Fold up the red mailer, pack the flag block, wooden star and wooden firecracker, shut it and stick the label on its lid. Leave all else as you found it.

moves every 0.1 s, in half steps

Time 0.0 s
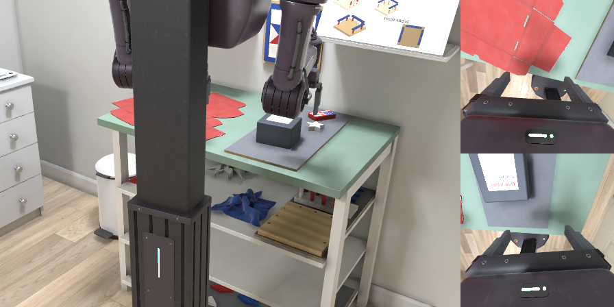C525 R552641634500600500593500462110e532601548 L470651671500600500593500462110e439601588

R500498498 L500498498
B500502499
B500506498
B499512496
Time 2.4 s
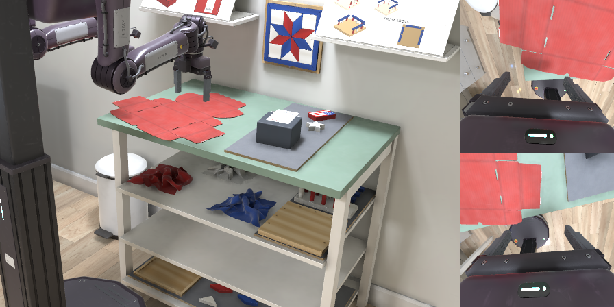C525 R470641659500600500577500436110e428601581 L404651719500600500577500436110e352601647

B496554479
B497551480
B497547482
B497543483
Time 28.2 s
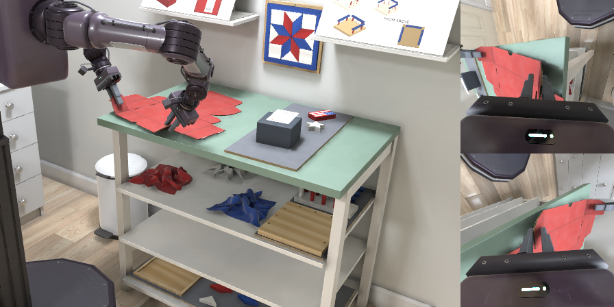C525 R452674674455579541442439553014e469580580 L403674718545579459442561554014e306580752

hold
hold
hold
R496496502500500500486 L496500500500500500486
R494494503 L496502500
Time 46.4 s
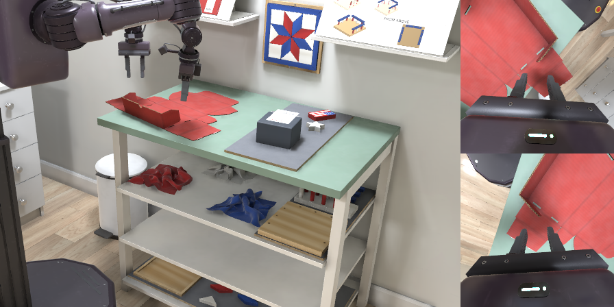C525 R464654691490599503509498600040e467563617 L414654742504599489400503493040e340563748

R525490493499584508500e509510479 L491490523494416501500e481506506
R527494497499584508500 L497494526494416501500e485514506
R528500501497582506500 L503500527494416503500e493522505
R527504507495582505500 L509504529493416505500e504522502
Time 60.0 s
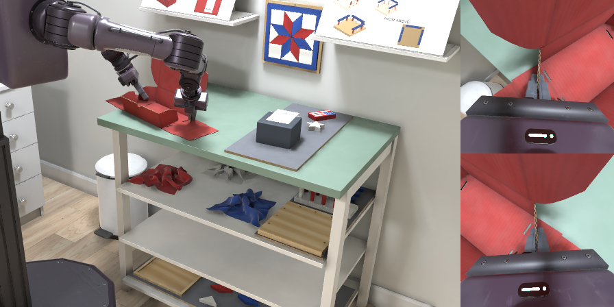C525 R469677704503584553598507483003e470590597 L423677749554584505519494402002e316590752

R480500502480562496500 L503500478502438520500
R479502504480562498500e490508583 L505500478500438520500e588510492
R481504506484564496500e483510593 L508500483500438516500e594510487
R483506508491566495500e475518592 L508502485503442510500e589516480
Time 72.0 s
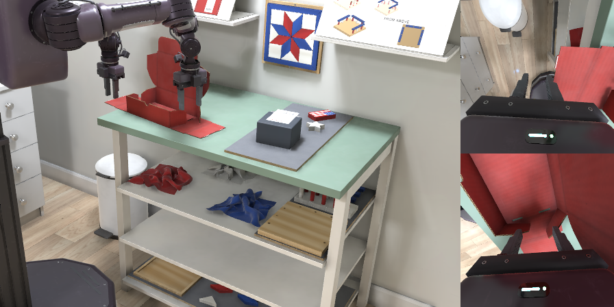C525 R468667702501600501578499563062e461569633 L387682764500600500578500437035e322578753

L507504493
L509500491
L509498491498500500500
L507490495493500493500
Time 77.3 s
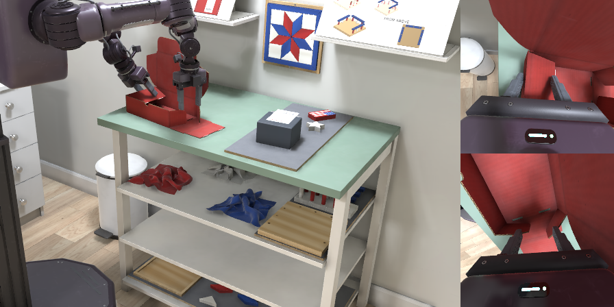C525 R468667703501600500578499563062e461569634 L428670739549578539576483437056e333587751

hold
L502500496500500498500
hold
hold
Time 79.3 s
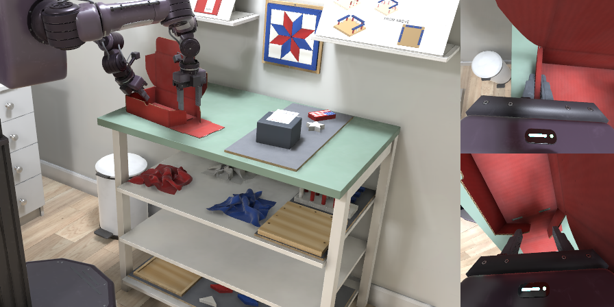C525 R468667702501600501578499563062e461569634 L423676743541576550577500437009e336592749

L500542498
L498540498
L498536498
L498532498
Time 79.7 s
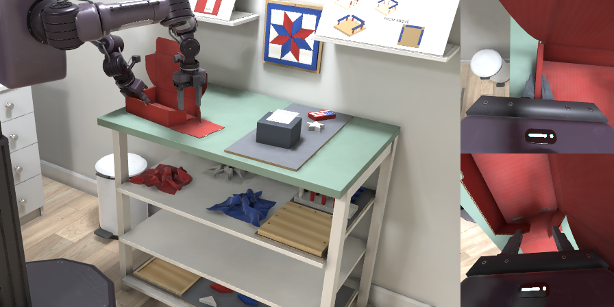C525 R468667702501600501578499563062e461569634 L423679743541577549577500437009e337593749

L500516500
L500502500e502496500
L500498500
hold
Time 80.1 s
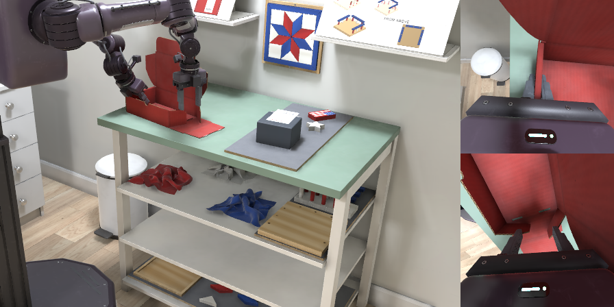C525 R468667703501600500578499563062e461569634 L423679743540578548577500437009e337593749

hold
R503488494509510507473
R509468495522520515500
R518472498536530520500
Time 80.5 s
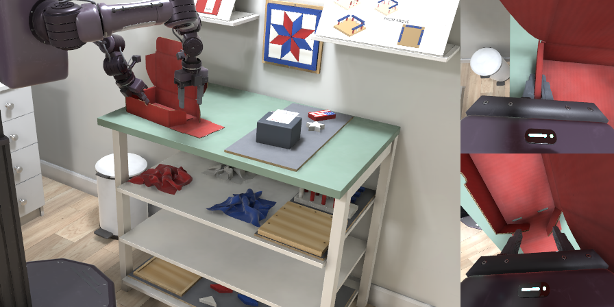C525 R469664702496600509582498557057e465569626 L423679743540578548577500437009e336593749

R522490499545536526500
R524504501549540528500
R526510505549540526500
R521528513540532521500
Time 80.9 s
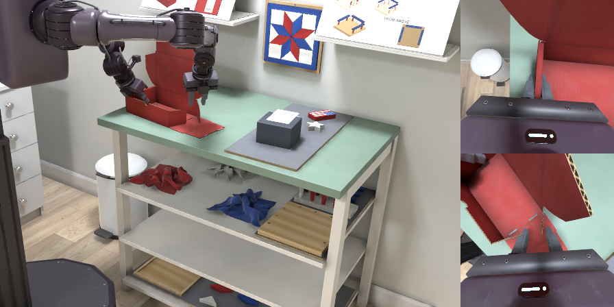C525 R474664703486588545595500530035e471579601 L423678743540577549577500437009e336592749

R512548520528524515500
R501560528515512508500
R488562529504508500500
R468540518496526498500e495522522
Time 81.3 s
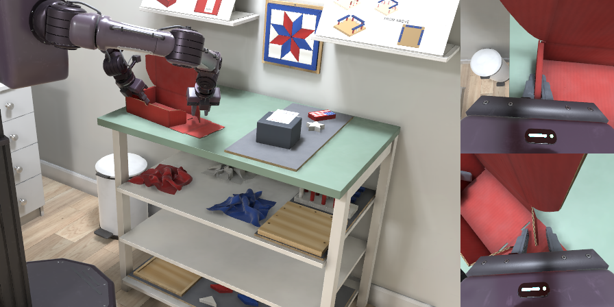C525 R475676709486580558598503519035e470589600 L424678742540577549577500437009e336592749

R453512504490550497500e499506512
R459498503486560498500e497506522
R473498507486562498500e493514543
R480502512486562500500e489514559
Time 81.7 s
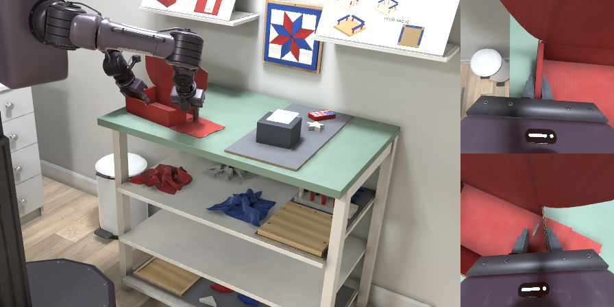C525 R468677710511585551597502476035e469591605 L423678742540577549577500437009e336593749

R482502514488560503500e486512569
R478502517496554500500
R470506519503546494500
R457504523502526496500 L500500500
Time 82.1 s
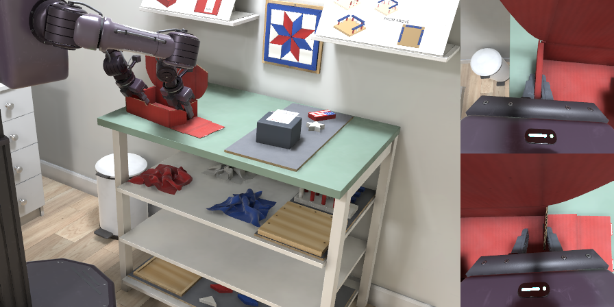C525 R463678714530587539579500439035e466595618 L423678742540578549577500437009e336593749

R452502531
R468500545
R488500551
R498498534
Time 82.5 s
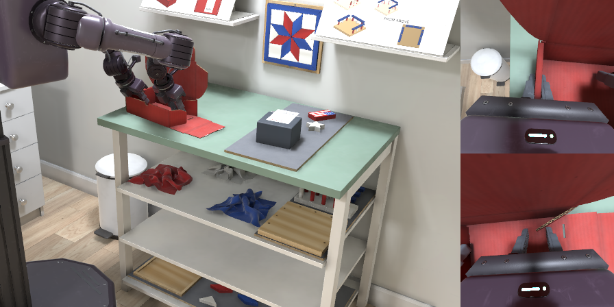C525 R457679723531587538577500436035e461597628 L423678743540577549578500437009e336593749

R503498506
R514498482e510490487
R524498465
R531500457
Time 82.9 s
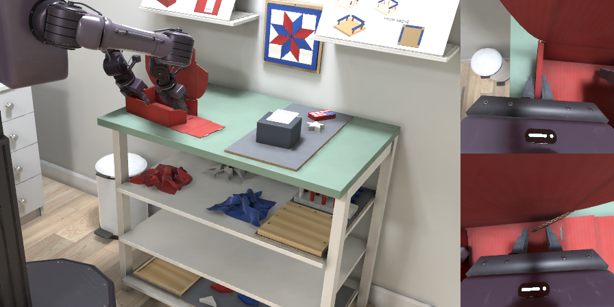C525 R460679721531587538577500436035e463596625 L423678743540577549578500437009e336593749

R534500456
R531500457
R527492461
R514458465
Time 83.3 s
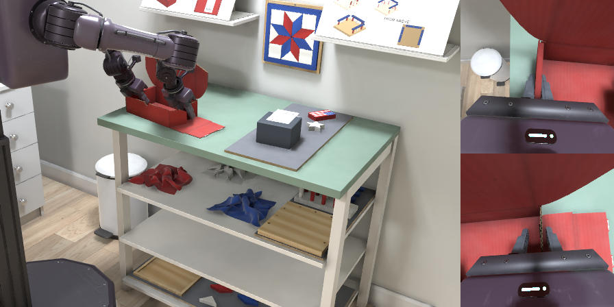C525 R467678712531587539577500437035e467595615 L423678743540577549578500437009e336593749

R502422468e513462475
R505412462493500505500
R518426454487502510500
R541458442478502517500
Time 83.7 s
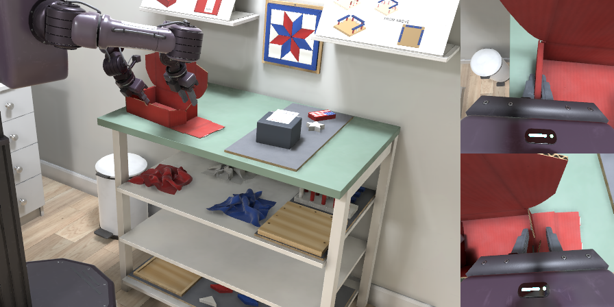C525 R469662703528589535577500436035e470587608 L423678742540577549577500437009e336593749

R561486431469500524500e505470491
R571500426466500528500e503456506
R569502428467500526500e500448518
R565510431469500524500e496456532
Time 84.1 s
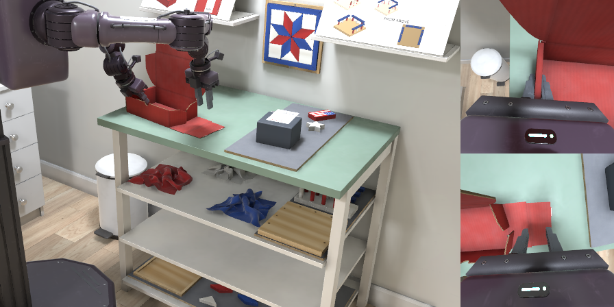C525 R484661688509599512577500436035e471578607 L423678742540578549577500437009e336593749

R560528437476500519500e492468537
R550556450487500510500e492486531
R539570464e494512519
R520546480498500500500
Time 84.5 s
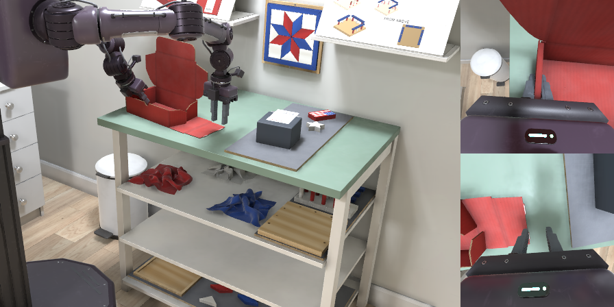C525 R495672677499600500577501437035e470574612 L424678742540577549577500437009e336592749

R503516492
hold
hold
R498498500
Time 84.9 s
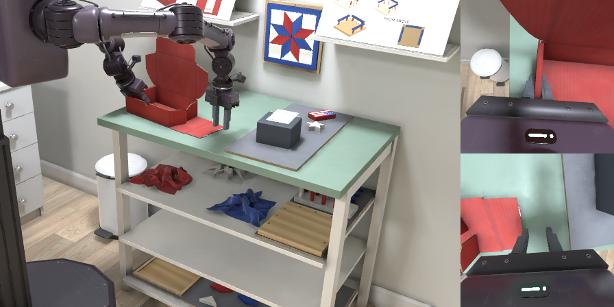C525 R496674676500600500577500437035e470575613 L424678742540577549577500437009e336592749

hold
R498512500
R498534498
R498544498
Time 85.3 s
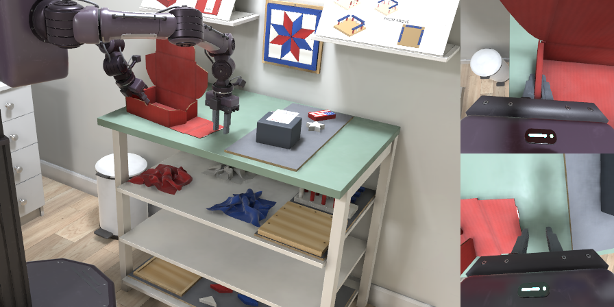C525 R496679676499600500577500436035e469577613 L424678742540577549577500437009e336592749

R496534500
R494518503
R492506503
R489504507
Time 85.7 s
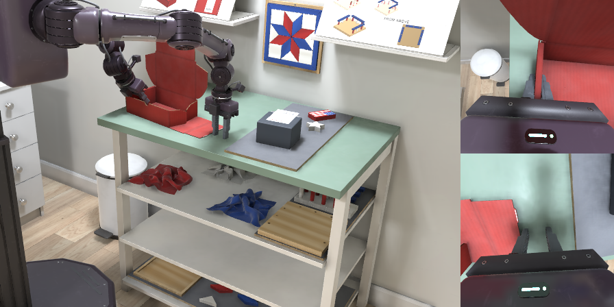C525 R496682676500600500577500436034e469580615 L424678742540577549577500437009e336592749

R485504508
R485498510503500504500
R485490508509500511500
R492482503518500520500
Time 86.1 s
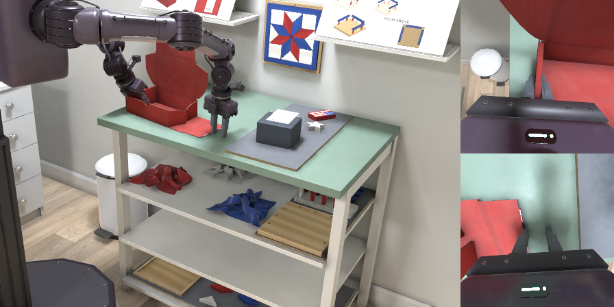C525 R494681678495600504577507436034e469580614 L424678743540578549577500437009e336592749

R489474505524500531500
R483470510530500536500
R472466519532500538500
R460466529530500538500
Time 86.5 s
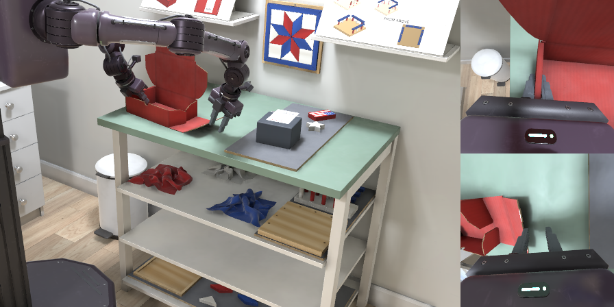C525 R491674680469591526570541441034e470582606 L423678743540577549577500437009e336592749

R451468538524498531500
R447476540519500522500e500510500
R449484538512500516500e497506506
R474492519505500507500
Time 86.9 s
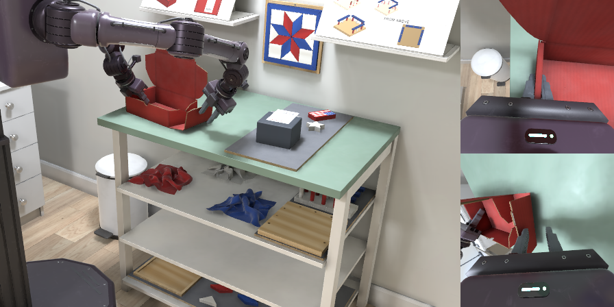C525 R481670688455582536563558448035e470584604 L423678743540578549577500437009e336592749

R516500488498500498500
R550504468490500487500
R564508469481500476500
R563514477474500467500
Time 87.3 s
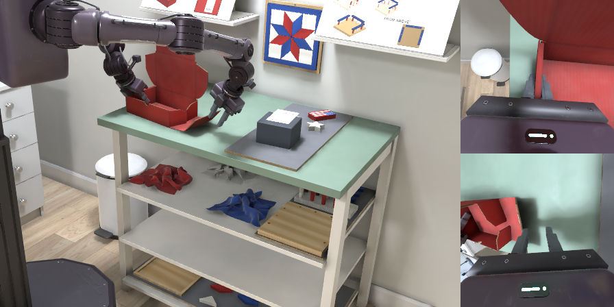C525 R492672683466590528569544443035e470582607 L424678743540577549577500437009e336592749

R554524484469500460500
R538524488472500466500
R517510494486500482500
hold
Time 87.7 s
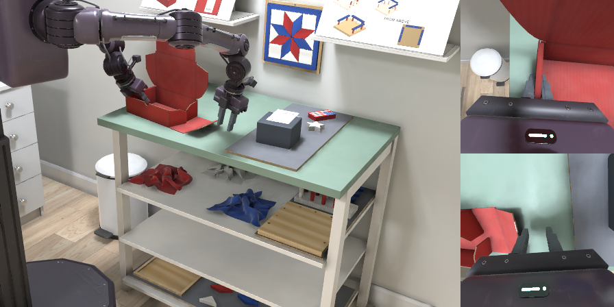C525 R499676681483598513575522438035e469580615 L424678743540577549577500437009e336592749

hold
hold
hold
R483508510505500507520
R469514521514500518500
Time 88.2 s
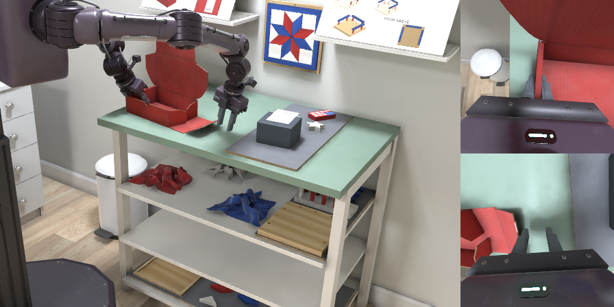C525 R498676682481597515575524438035e469580615 L424678743540577549577500437009e336592749

R469502521521500527500
R472482519526500531500
R465470524525500529500
R463464526519500524500
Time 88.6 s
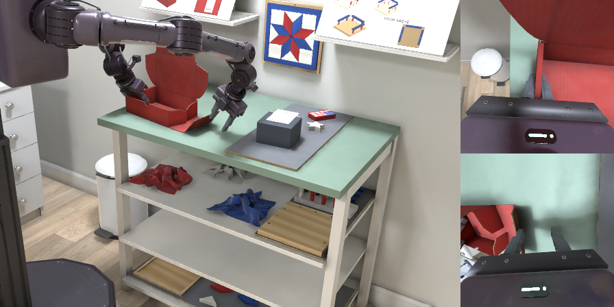C525 R492674687462587531567549444055e469584613 L423678743540578549577500437009e336592749

R454464535516500518500
R445470542510500513500e500498502
R438476545509500511500
R436480549511500511500
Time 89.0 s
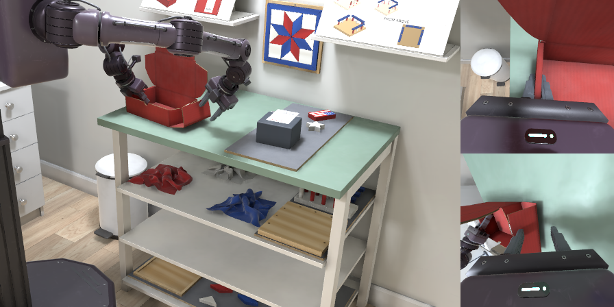C525 R481667696452579539561562450055e469584611 L423678743540577549577500437009e336592749

R436488549510500513500
R438496547510500513500
R438504547507500509500
R440510543504502500500
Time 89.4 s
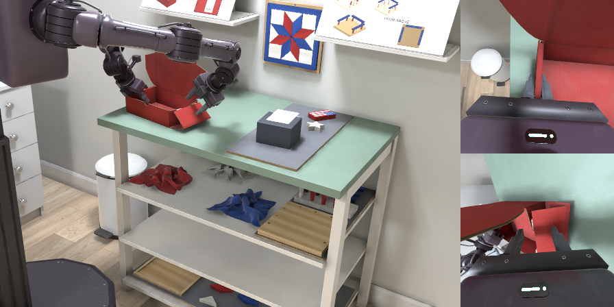C525 R469666706446572544555569454056e468589613 L423678743540578549578500437009e336592749

R454512531503508478500
R478512512503518456500
R494506503506524446500e509500445
R496504502507524444500
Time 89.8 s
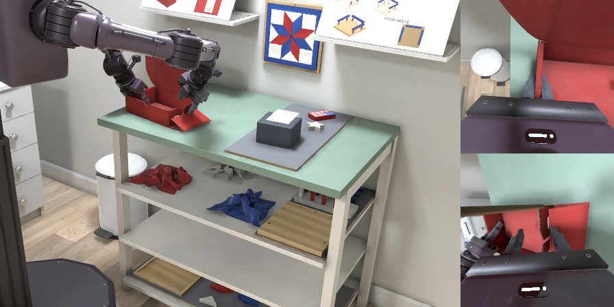C525 R463669711474582551567554448055e469591604 L423678743540578549577500437009e336592749

R498504502505522442500
R498506502507520442500
R496506500509516443500e497506512
R496504498507514444500
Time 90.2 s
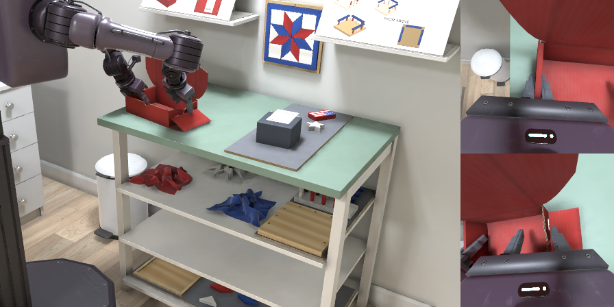C525 R462670711518581556576525439055e469592602 L423678743540577549577500437009e336592749

R498502498504508464500
hold
hold
hold
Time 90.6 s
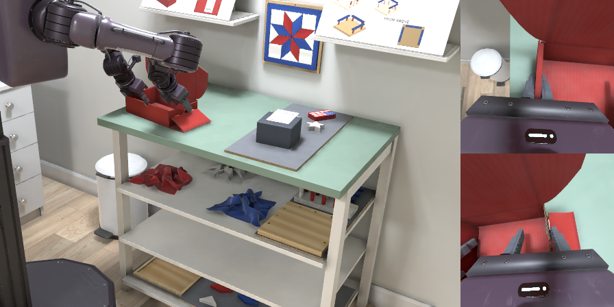C525 R462670711532576557576514437055e469593604 L423678743540578549577500437009e336592749

hold
hold
R502502496
hold
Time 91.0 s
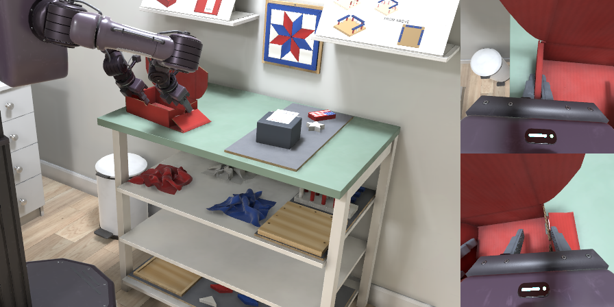C525 R462670711532576556576514437055e469593603 L423678743540578549577500437009e336592749

hold
hold
R507508493495500493460
R516516486489500489460
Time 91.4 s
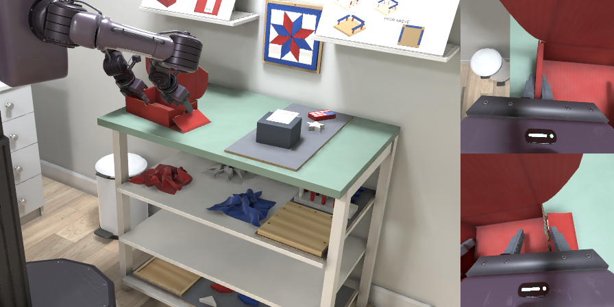C525 R463671710534576555577512437055e469593604 L423678743540578549577500437009e336592749

R516518484490500487460
R516516484490500487500
R509510489
R500504496498500498469
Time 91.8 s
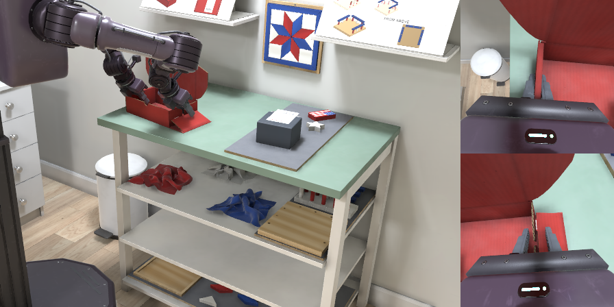C525 R467674708540577550577501436025e469593605 L423679743540578549577500437009e336592749

hold
hold
R496502500
hold
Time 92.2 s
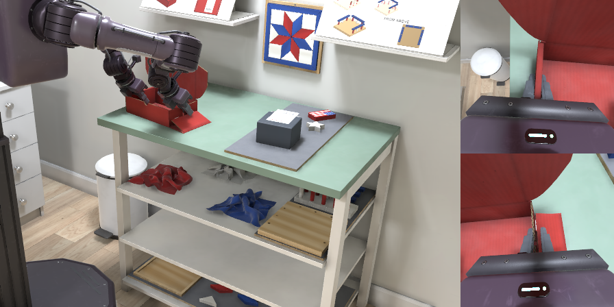C525 R467674708542576549577499436013e469593606 L423679743540578548577500437009e337592749

hold
hold
R496504500502500504504
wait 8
R496516500
R496526500
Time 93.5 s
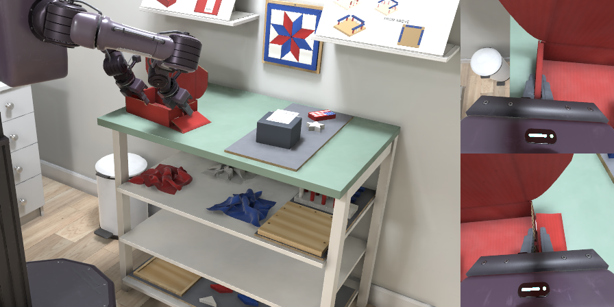C525 R466674708542576549577499436013e468594606 L423679743540578548577500437009e337592749

R496536500e497508508
R498546498500498504490e497508510
R498558498
R498566498
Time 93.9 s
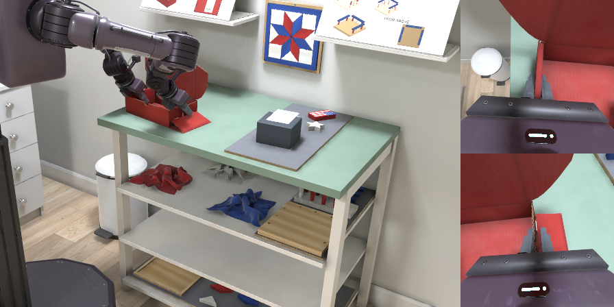C525 R466674708544574551576499435014e468594607 L423679742540578549578500437009e337592749

R504504502500500500510 L504504502500500500500
hold
R506510501500500504510
hold
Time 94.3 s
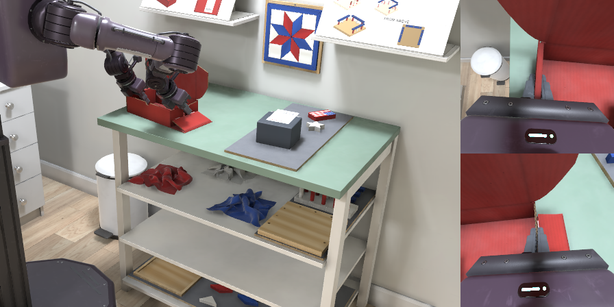C525 R466674709545573552576499436003e468594607 L424679743539578548578500437009e337592749

hold
hold
hold
R509506493
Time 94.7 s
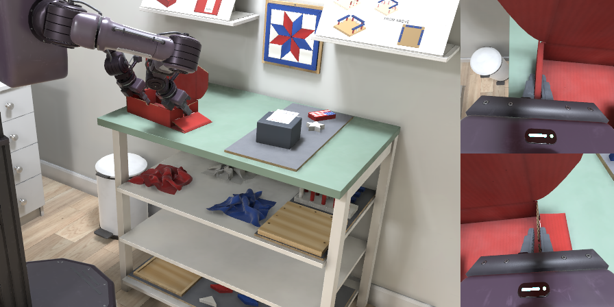C525 R465674710543574552577500436012e468594607 L424679743539578548578500437009e337592749

hold
hold
R509504491498502500523
hold
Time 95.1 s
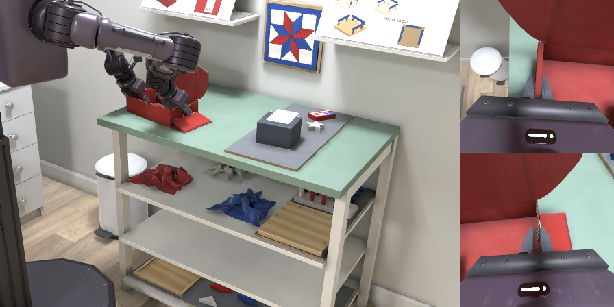C525 R465674709543574552577501436012e468594607 L424679743539578548578500437009e337592749

R509504493498502498500
hold
hold
hold
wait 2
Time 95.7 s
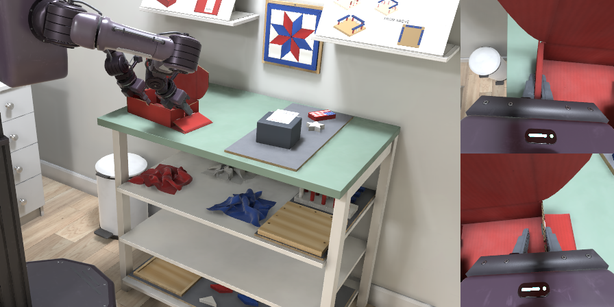C525 R464674710542574553577501437033e468594607 L425679742540578548577499437009e338592748

R518506486
R518482486e502488500
R518454486e504480497
R516442486492502503500e504478497
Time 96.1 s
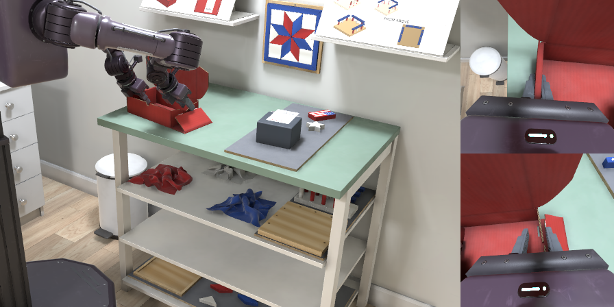C525 R467668708543574551577500436035e469592606 L424679742539578548578500437009e337592748

R512442485484500512500e506476501
R517454478475500523500e505474507
R524474465466500534500e502470516
R525488457461498542500
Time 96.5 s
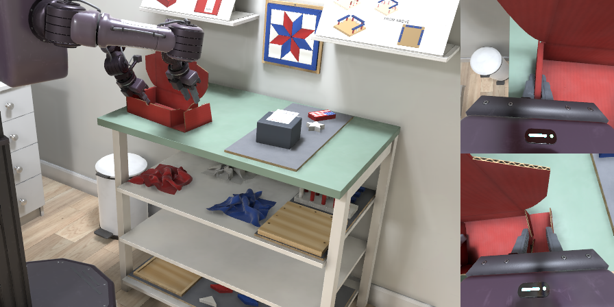C525 R471660702526590535577502437035e470586606 L424679743539578548578499437009e337592749

R524492454459496543500e498470536
R522492454459496543500e494456552
R521490456459498541500e486446569
R515488472473500527500e485462555
